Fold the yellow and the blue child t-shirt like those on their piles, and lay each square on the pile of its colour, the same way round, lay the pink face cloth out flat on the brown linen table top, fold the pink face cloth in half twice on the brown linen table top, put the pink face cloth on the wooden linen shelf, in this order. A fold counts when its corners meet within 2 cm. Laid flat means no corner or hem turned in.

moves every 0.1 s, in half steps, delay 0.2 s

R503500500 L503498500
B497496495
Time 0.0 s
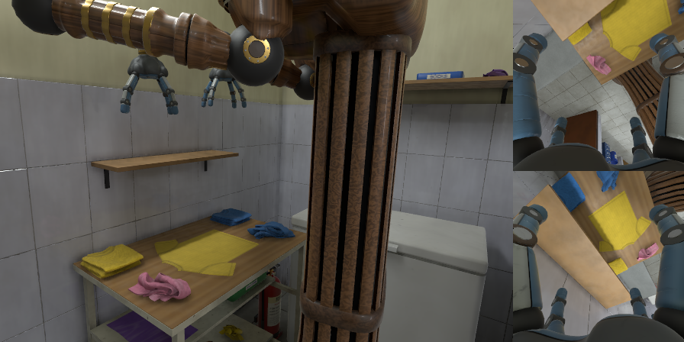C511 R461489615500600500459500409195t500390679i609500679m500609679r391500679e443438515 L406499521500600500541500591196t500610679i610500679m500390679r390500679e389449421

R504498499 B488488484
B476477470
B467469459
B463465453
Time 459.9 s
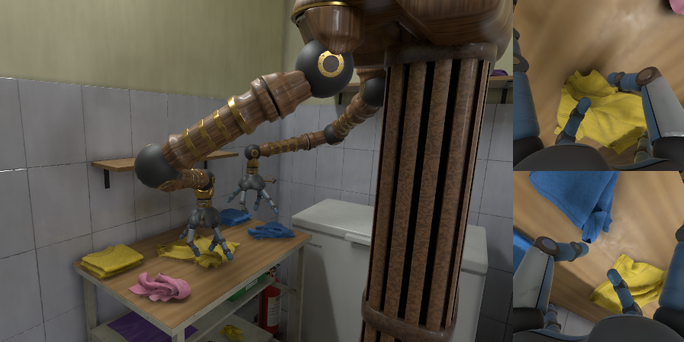C511 R497615609500600500442500419052t500464679i646500658m500536679r354500658e598521624 L453635532500600499437499422047t500533679i644500660m500467679r357500661e442535432

L507528509501496502500
L503528508503496500500
L504528505
L504526502500498500500
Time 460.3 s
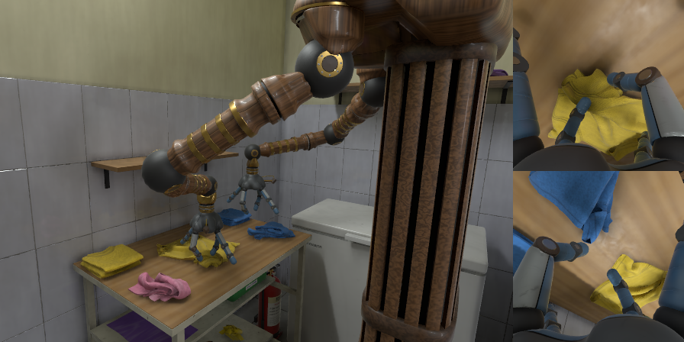C511 R497615609500600500442499419052t500464679i646500658m500536679r354500658e598521624 L454642534500600500441499420047t500533679i644500660m500467679r357500661e445539435

L503520500
L502510499
hold
hold
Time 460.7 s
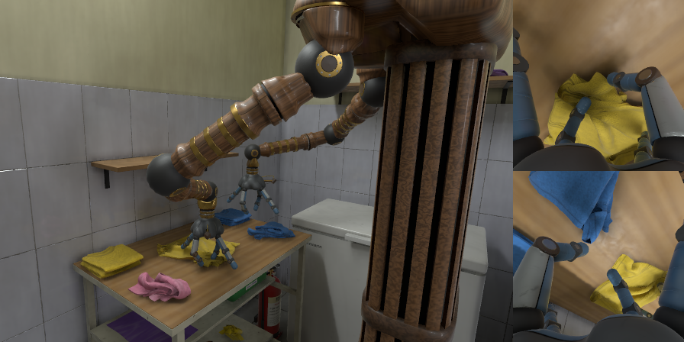C511 R497615609500600500442499419052t500464679i646500658m500536679r354500658e598521624 L454646535500600499441499419046t500533679i644500660m500467678r357500661e447541437

Lt500497500i502500498m500502501r497500497
Lt500495500m500504501
Lt500495500
Lt500495500i503500497m500505500
Lt500495500m500505500
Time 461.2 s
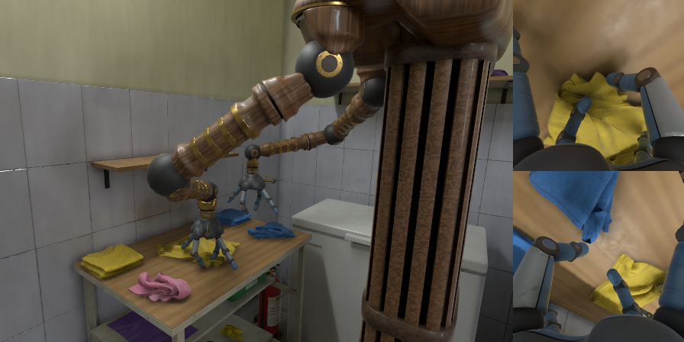C511 R497615609500600500442499419052t500464679i646500658m500536679r354500658e598521624 L454646535500600500441500419040t500530679i643500661m500470679r358500661e447541437

Lt500495500m500505500
Lt500495500m500505500
Lt500495500m500505500
Lt500495500m500506500
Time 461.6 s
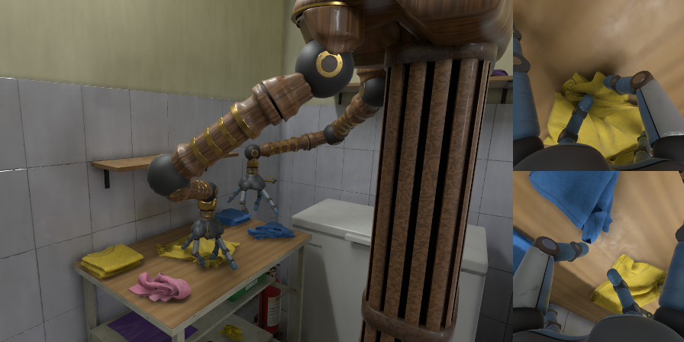C511 R497615609500600500442499419052t500464679i646500658m500536679r354500658e598521624 L454646535500600500441500419029t500524679i642500661m500475679r358500661e447541437

Lt500495500m500506500
Lt500495500m500506500
Lt500495500m500506500
Lt500495500m500506500
